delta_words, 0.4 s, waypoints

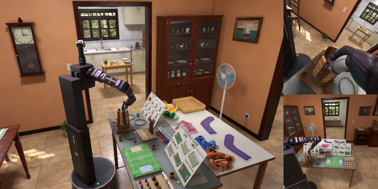R -203 892 1728, -24 96 -13, -49 0 87, 3, tips 15 35 104, 18 53 104, 4 49 102, -9 34 56, -18 33 50. Base. Camera 1127, -1 38 93, 100 2 0

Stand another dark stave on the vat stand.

R down 6 away 2 tipaway 0 close 3t500515494i500495499m499495498r500500500l500500501 B500500500
